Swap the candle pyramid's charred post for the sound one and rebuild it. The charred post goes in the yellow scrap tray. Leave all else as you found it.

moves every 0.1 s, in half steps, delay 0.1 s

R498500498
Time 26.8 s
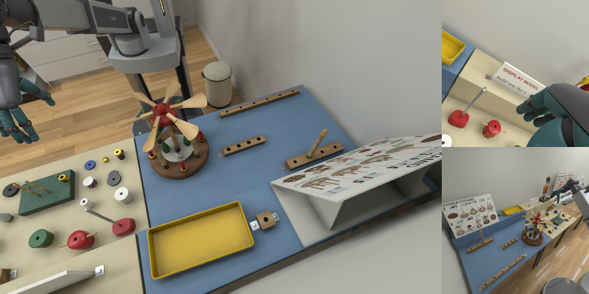C558 R387591329500600500507500400093t515490622i521603619m504605623r487605619l472601598e382553379

B500504500
B501513500
B502524500
B502536500
B502547500
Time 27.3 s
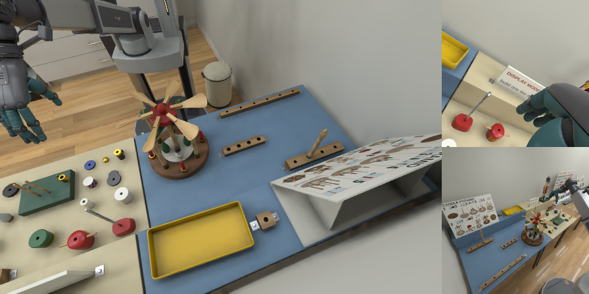C558 R397591329500600500507500400093t515490622i521603619m504605623r487605619l472601598e392553379

B503555499
B504560499
B504563500
B504563500
B504561500
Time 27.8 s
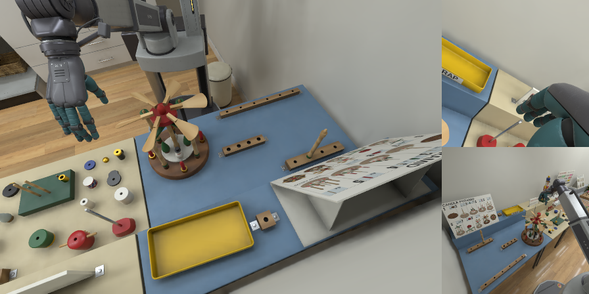C558 R430591330500600500506500400093t515490622i521603619m504605623r487605619l472601598e424553379

B503556500
R496500499 B502548499
B502538499
B502527500
B501515500
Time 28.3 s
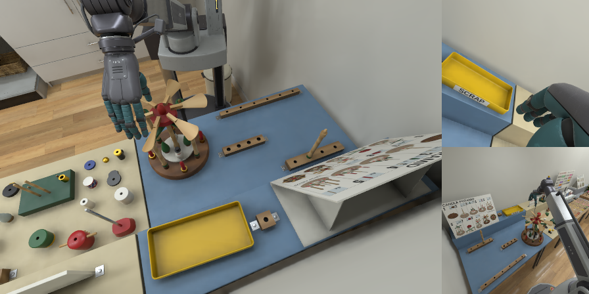C558 R454591330500600500506500400093t515490622i521603619m504605623r487605619l472601598e447553380

hold
hold
hold
hold
hold
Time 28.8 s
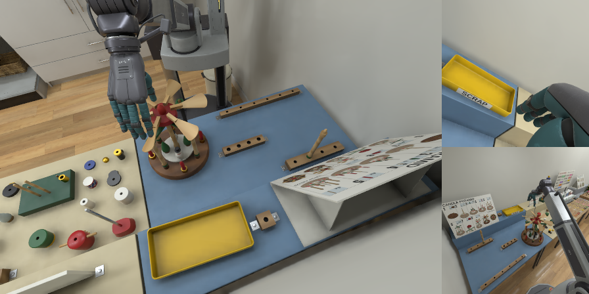C558 R455591330500600500506500400093t515490622i521603619m504605623r487605619l472601598e449553380

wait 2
Rm500499500
Ri498500500m500488501r500493502l500499501
Ri496500500m500458493r500469502l501484506
Ri495500500m501444481r502439485l505455503
Rm502447469r503436461l508439485
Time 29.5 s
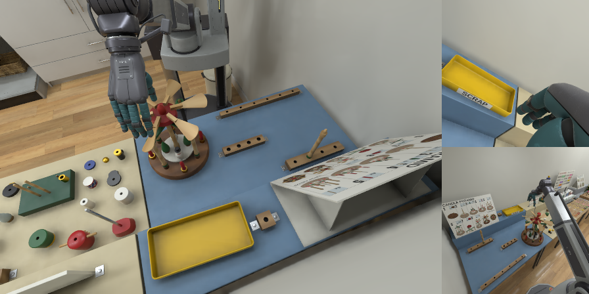C558 R454591330500600500506500400086t515490622i519603619m504580622r487588623l472593602e449553380

Rm502471474r502456457l508450470
Ri499500500m501488484r501484474l506473472
Rm501495492r501498490l503491483
Rm500497493r501499496l502498496
R497496510500496500500t500504500i500497501l502498495
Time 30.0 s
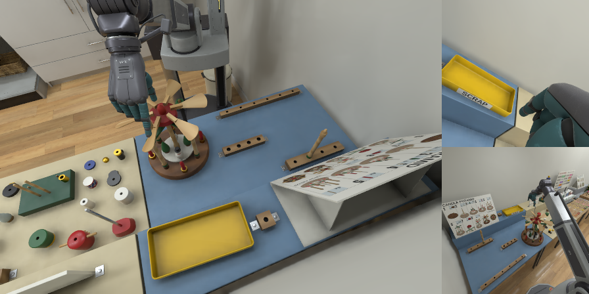C558 R454591330500600500506500400066t515490622i516603619m506538592r491532582l480534576e449553380

R492490529500490500500t500507500i500494502m500499497l502499496
R487482553500484500500t500510500i500491503
R482476574500478500500t500511500i500490503
R478472588502476500500t500511500i499489502
R478470590502476500500t500511500i499489502
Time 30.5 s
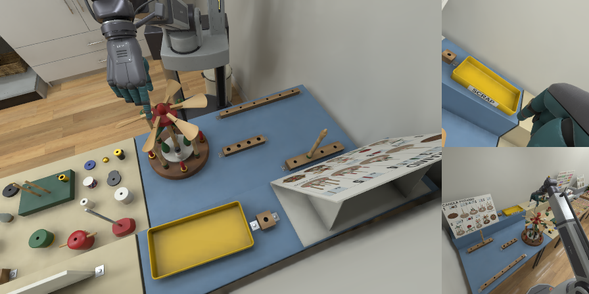C558 R452587344500600499520499402048t515501622i516593622m506536587r491531578l482532571e442550394

R482474576502478498500t500510500i500489501
R487482555502482498500t500508500i500491501
R490488531502488500500t500506500i500490500
R494494511t500505500i500490500
R498500500t500505500
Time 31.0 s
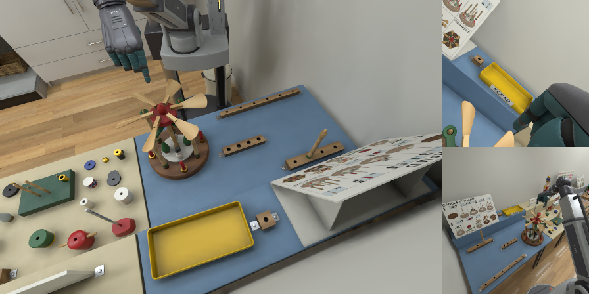C558 R448582360500600499535499406029t515514622i515579623m506536587r491531578l482532571e437547404

Rt500506500i500499500
Rt500507500i500498500
Rt501505499i501489499m500500499r500500498l501500499
Rt500496500i500498500m500501500r500500499l501500500
Rt500498500
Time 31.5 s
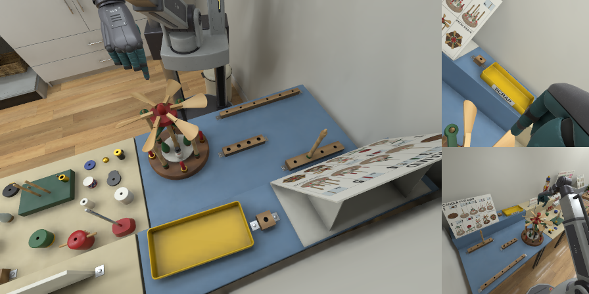C558 R448581360500600500535500406014t516523622i516567623m506536586r491531578l482532570e437546404

Rt499501500m500500501
hold
Rt500504500
Rt500502500
R498502498
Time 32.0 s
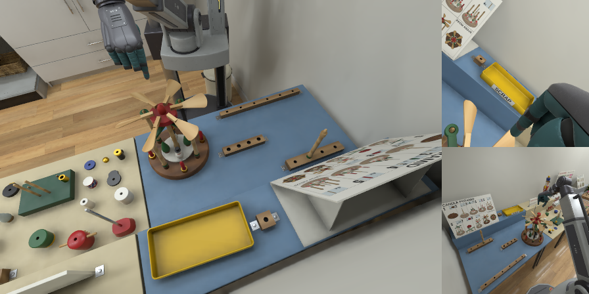C558 R448581360500600500535500406015t515523622i515571623m506536587r492531578l482532570e437546404

R498510498e500510500
R498524498e498524500
R498538498e500538500
R498550498e500548500
R498552498e500550500
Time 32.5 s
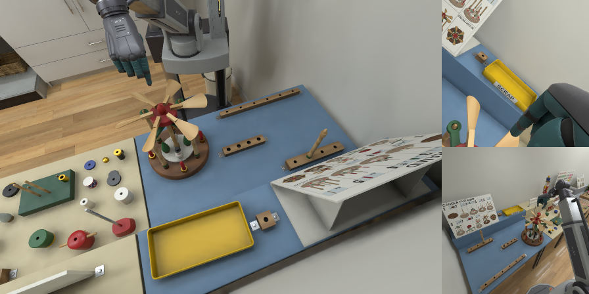C558 R448588360500600500535500406015t515523622i515571623m506536587r492531578l482532570e437552404

R500540498e500540500
R500536498e500536500
R498538498e500538500
R498540498e500540500
R498532498e500534500
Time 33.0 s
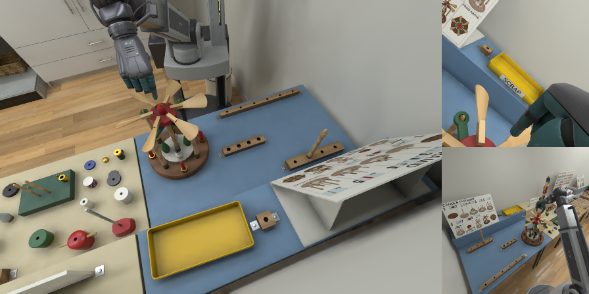C558 R448601360500600500535500406015t515523622i515571623m506536587r492531578l482532570e437566404

R500518498
hold
hold
hold
hold
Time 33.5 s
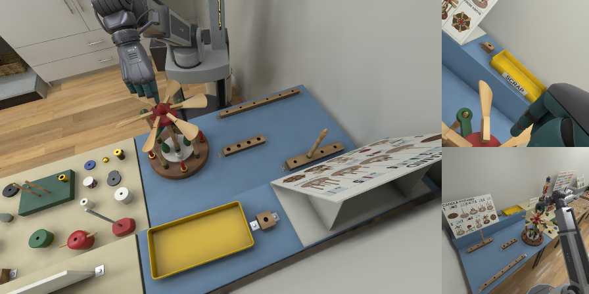C558 R448603360500600500535500406015t515523622i515571623m506536587r492531578l482532570e437568404

R498504500
R498516500
R498530500500502500500
R498542500
R498548498
R498542498
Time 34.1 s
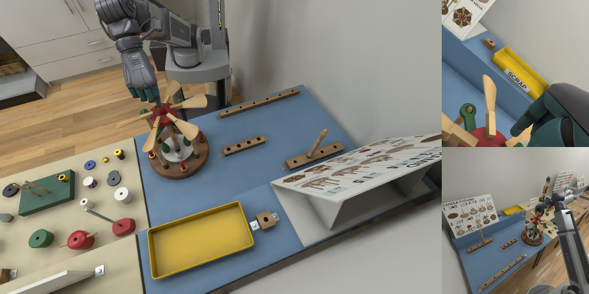C558 R448610360500600500534500406015t515523622i515571623m506536587r492531578l482532570e437576405

R500532498
R500526498
R498520498
R498512498
hold
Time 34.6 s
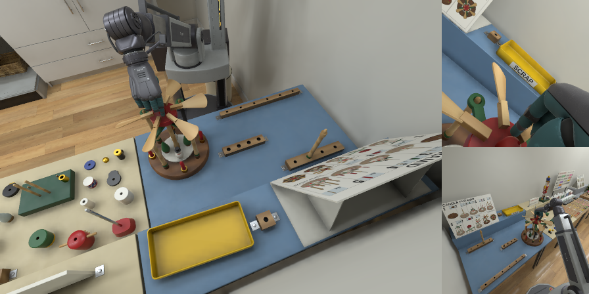C558 R448618360500600500534500406015t515523622i515571623m506536587r492531578l482532570e437581406

hold
Rt500502500i500498500
Rt500505500i500495500
Rt500508500i500491499
Rt500510500i500494499
Rt500504500i500496499
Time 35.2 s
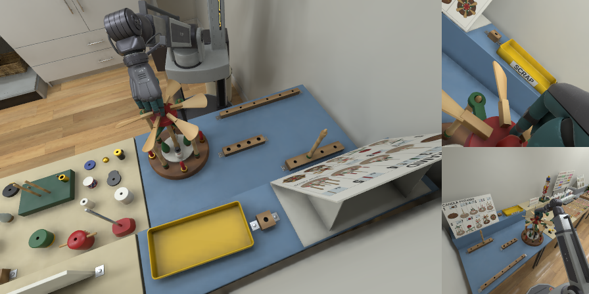C558 R448618360500600500534500406009t515528622i515566623m506536587r492531578l482532570e437581406

Rt500503499m500500499
Rt501507497i502490498m500499496r500499497l501500498
Rt501513495i502485497m500498496r500499496l502499496
Rt501514495i502485497m500498496r500499496
Rm500498496r500499496l502499496
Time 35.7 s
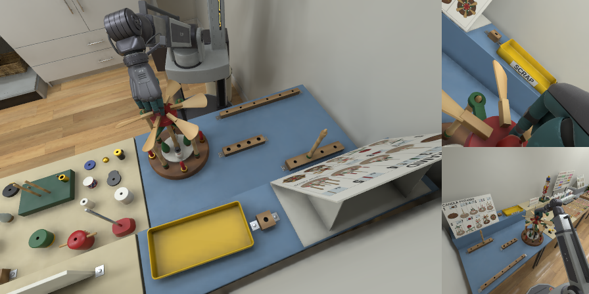C558 R448618360500600500534500406004t515530622i516564622m506535584r492530575l482531568e437581406

Rt502513495m500498496r500499496l501499496
Rm500499496r500499496l501499496
Rt502514495m501499496r500499496l501500496
Rm501499496r500499496l501500496
R498498500m500499496r500499496
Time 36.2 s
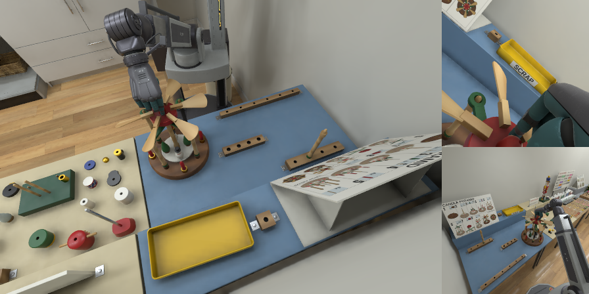C558 R448618360500600500534500406003t515529622i516563622m507533578r492529570l483530562e437581406

R498490500m500499496r500499496l501500497
R500482498m500499496r500500496
R500476498
R500468498m500500497r500500497l500501499
R502454500
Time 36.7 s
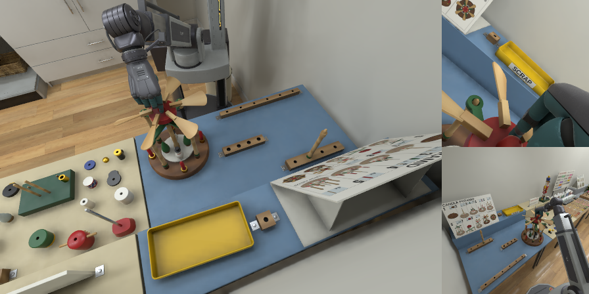C558 R448614360500600500534500406003t515529622i516563622m507532573r492528566l484530558e437577405

R508444501
R534450504
R563466508500502500500m500501499r499501498
R587482513
R601496515500504498500
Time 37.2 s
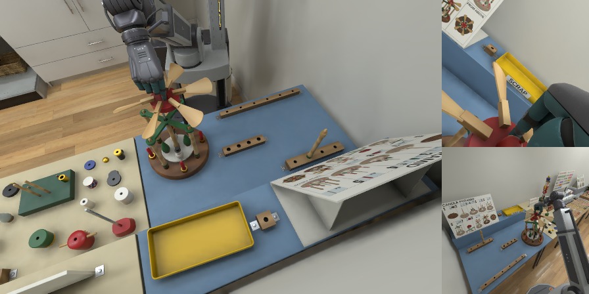C558 R456603361500600500534500406003t515529622i516563622m507532571r492528565l483531557e444568406

R605508516
R603514515500502500500
R603518517500502500500
R600522519500502498500
R600528519500502498500
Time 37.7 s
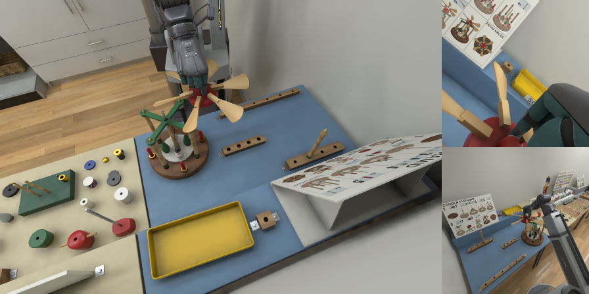C558 R484605366499600500531500405003t515529622i516563622m507533570r492529564l483531556e468570411

R598534521500502498500
R594538522500502498500
R592544524500502498500
R590548524500502498500
R587554526
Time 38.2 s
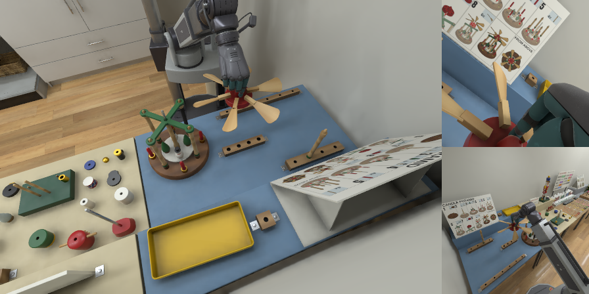C558 R514616373499600500528500404003t515529622i516563622m507533570r492529564l483531556e495581418

R585556525500502498500
R583556525
R581556525500502498500
R581558525
R583558527502502500500
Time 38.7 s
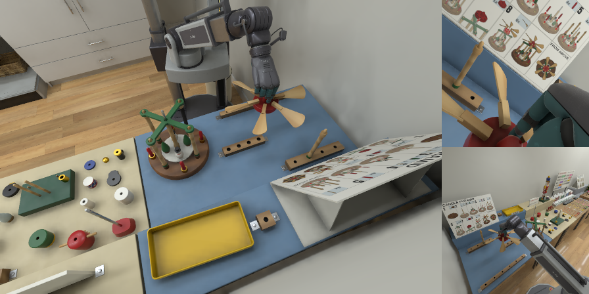C558 R538632380500600500527500404003t515529622i516563622m507533570r492529564l483531556e515594424

R583558527502504500500
R581558525500504498500
R579560525
R578564524500502498500
R574568524500504498500
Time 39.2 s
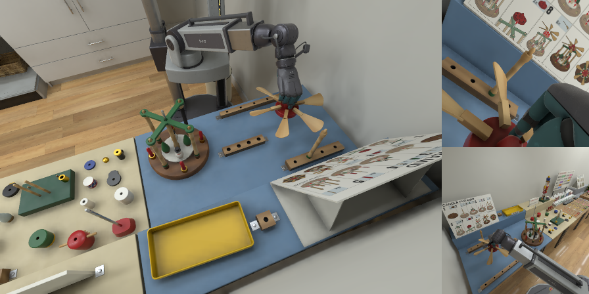C558 R559647387499600500524500403003t515529622i516563622m507533570r492529564l483531556e531605429

R558568520
R543568514500502500500
R523566507
R506564501
R498550500
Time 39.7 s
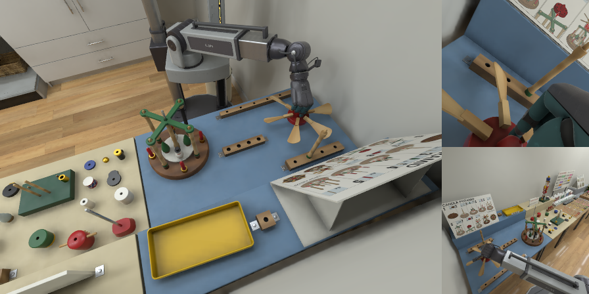C558 R574668392499600500522500402003t515529622i516563622m507533570r492529564l483531556e544624433

R498532498
R498522498
R498516498
hold
R498502498
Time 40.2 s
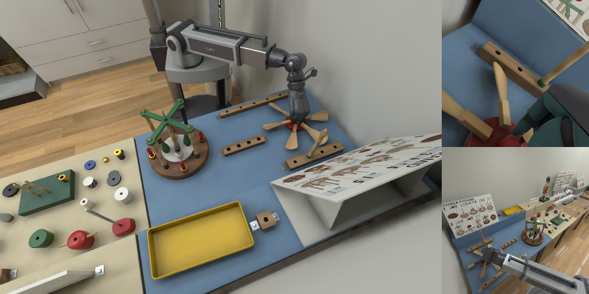C558 R574676392500600500522500402003t515529622i516563622m507533570r492529564l483531556e544629433

hold
hold
Rt501511497i501490498r500500499
Rt500504499i500496499
Rt500499500i500501500r499500500l499500500
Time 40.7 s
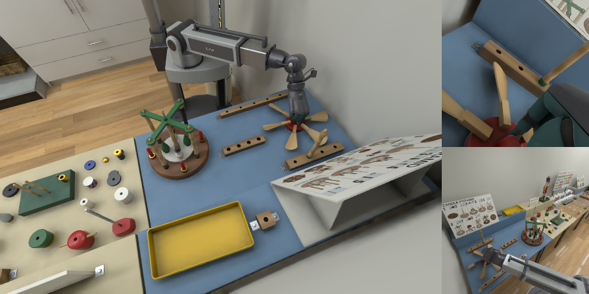C558 R574677392500600500522500402004t515529622i516563622m507533570r492529564l483531556e544629433

Rr499500500l499500500
Ri500501500r500500499l501500500
Rt500499500r501500500l501500500
Rt500498500i499502501
Rt500494500i499507501m500500503r500500503l500500504
Rt500495500m500501510r499501507
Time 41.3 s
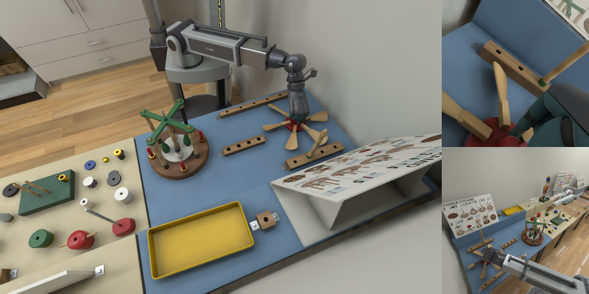C558 R574677392500600500522500402007t515527622i515566623m507533570r492529564l483531556e544629433

Rt500497500i500504500m500501507r499501506l500501507
Rt500501500m499502510l500501509
Rt500501500m499502507r500501503l500500507
R498498500m499502507r500501503l500500505
R498480500m500501503r500501503
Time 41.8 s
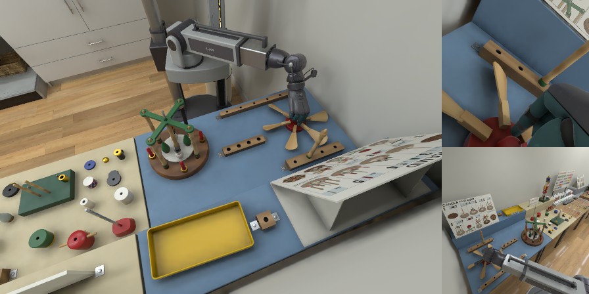C558 R574677392500600500522500402014t515523622i515571623m506535582r492530572l482531565e544629433

R496458497t500498500i500502500m500501503r500501503l500501502
R481438493t500495500i500506500r500501503l500501502
R461426487500500498500t500493500i500507500l500501502
R438430480501498496500l500501502
R418440477
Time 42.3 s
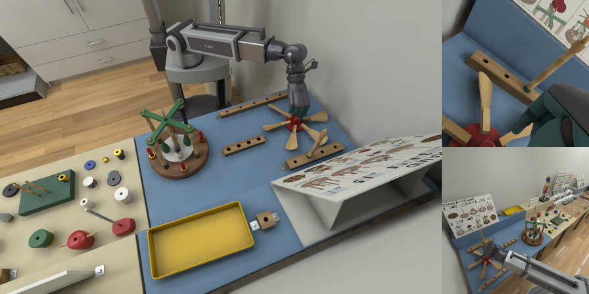C558 R570664391500600500522500402021t515520622i515576623m506536587r492531577l482532569e540619432

R407448474502498498500
R403454471503498496500l500500501
R403458471
R403458473500498498500
R403460473501498496500
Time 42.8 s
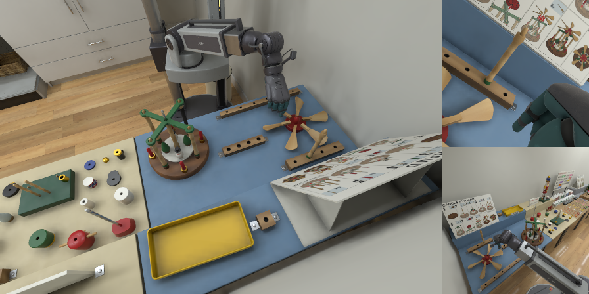C558 R543649384504600501524500403026t515516622i515578623m506536587r492532578l481532570e512606427

R401460473503498496500
R401460473503496496500
R401460473501496494500
R401460473501498494500
R401460473503498494500
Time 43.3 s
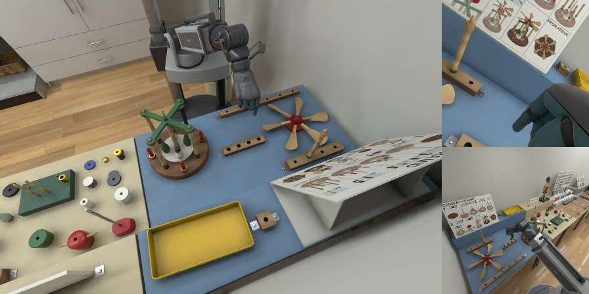C558 R519638378509600502527500404026t515516622i515578623m506536587r492532578l481532570e492599422

R401460473503496494500
R401462473503496494500
R401464473503496494500
R401464473503496494500
R399464473503496496500
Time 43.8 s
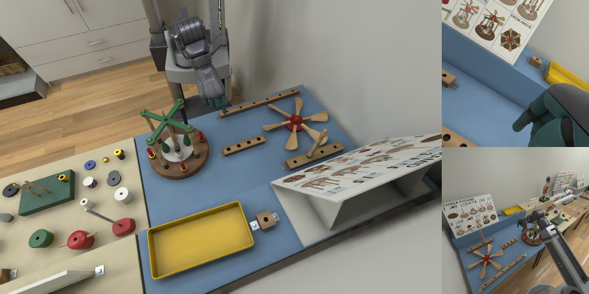C558 R492628371515599505530500405026t515516622i515578623m506536587r492532578l481532570e468591415

R399466471501498496500
R399468471501498496500
R399470471503498496500
R401472471503498496500
R407476474
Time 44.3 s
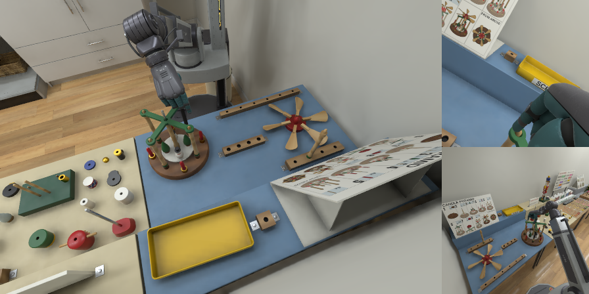C558 R462617364520598507533500406026t515516622i515578623m506536587r492532578l481532570e438582405

R428482480500498498500
R451488486
R473494490
hold
hold
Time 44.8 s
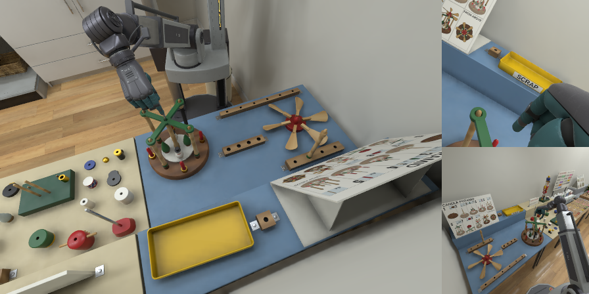C558 R447613360522597507535499406026t515516622i515578623m506536587r492532578l481532570e428579402

hold
R500520498
R502540498
R502552498
R500554498
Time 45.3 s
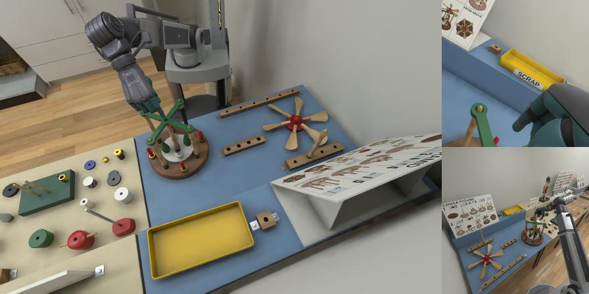C558 R448618360521597508535500406026t515516622i515578623m506536587r492532578l481532570e428582402

R498550498
R498544498
R500534500
R500524500
R498512498
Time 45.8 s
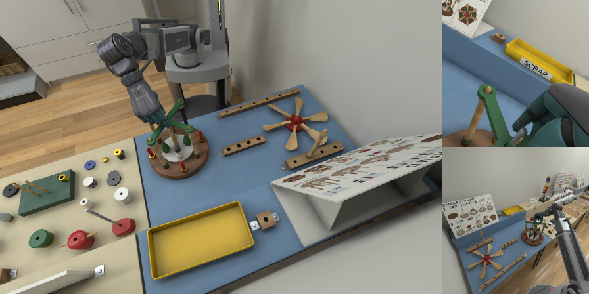C558 R448631360521597508534500406026t515516622i515578623m506536587r492532578l481532570e428594403

R498504498
hold
Rt500501500i500498500
Rt500505500i500494500
Rt500508500i500491500
Rt500510500i500489500
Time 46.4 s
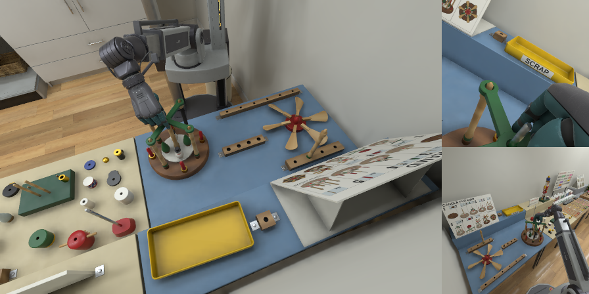C558 R448632360521597507534500406020t515520622i515573623m506536587r492532578l481532570e428595403

Rt500510500i500490499
Rt500503500i500497500
Rt501504498i501494499m500500499r500499499l501500500
Rt501511496i502487497m500498496r500499496l501499497
Rt502516495i503480496l502499496
Ri502482496m500498496r500499496
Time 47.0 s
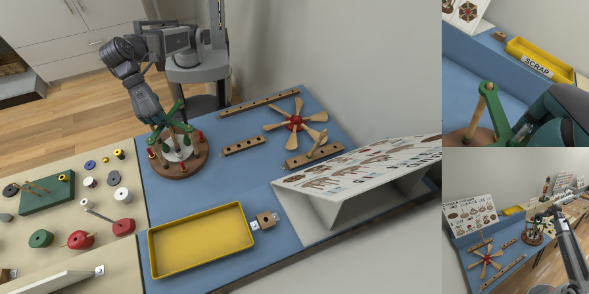C558 R448632360521597507534500406013t515524622i515568623m506535585r492531576l482532569e428595403

Rt501517495m500498496r500499496l502500496
Rm500498496r500499496l502500496
Rt502518495m500499496r500499496
R500498498m500499496r500499496l501499496
R500490498m501499496r500499496l500499496
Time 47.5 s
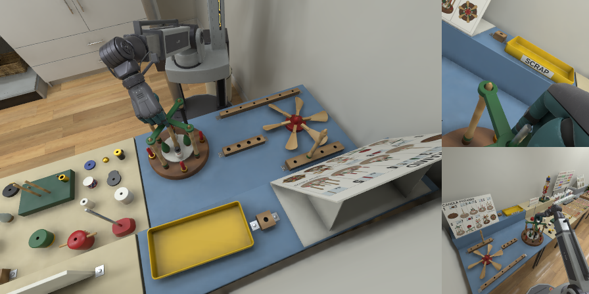C558 R448632360521597507534500406011t515524622i515567623m506533580r492530572l484531563e428595403

R498482498m501499496r500499496
R498474500m500499496r500499496l500500497
R498470500500504500500m500499496r500500496
R500478498500512500500
R500490498500522500500m500500497r500500497
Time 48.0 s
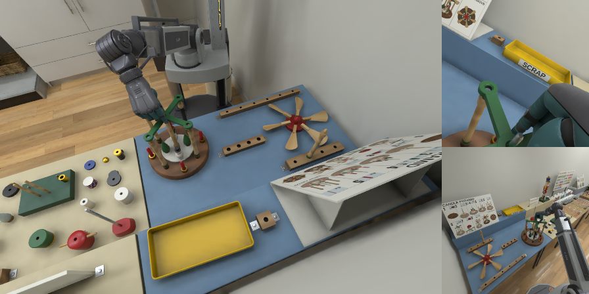C558 R447626360521597507532500405010t515524622i515567623m507532573r492528566l483530557e429589404

R500498500500530500500
R498500502500534500500
R498500500500538500500m500501498r499501498
R500502500500538500500
R500508500500536500500
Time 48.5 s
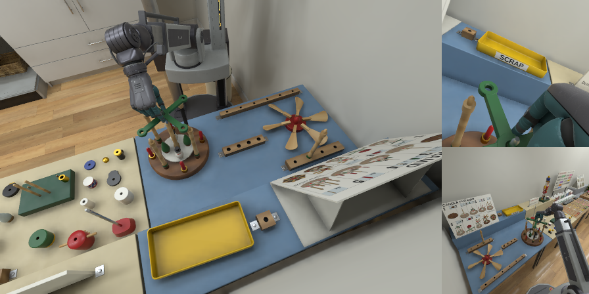C558 R447625360523597500502500400011t515524622i515567623m507532571r492529564l483531557e436590410

R500516500500536500500
R500522500500538500500
R500526500500536500500
R500524500502532500500
R500520498502526502500
